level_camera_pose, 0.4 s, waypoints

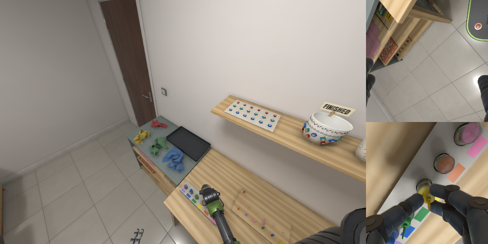R 152 966 296, 1 100 -6, -2 -6 -100, 5, tips 0 -13 145, 12 11 147, -12 8 146. L -217 833 43, 3 88 48, -4 48 -88, 126, tips 0 75 145, 12 -74 147, -12 -74 147. Base. Camera 1845, 0 65 76, 100 0 0
R538741324501600494498494400005t500500500i500500500m500500500 L446708261503588548496548412126t500500500i500500500m500500500 B500500500

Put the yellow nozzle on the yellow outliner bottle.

R535742325500600494502494400000t500506497i500494497m500497499
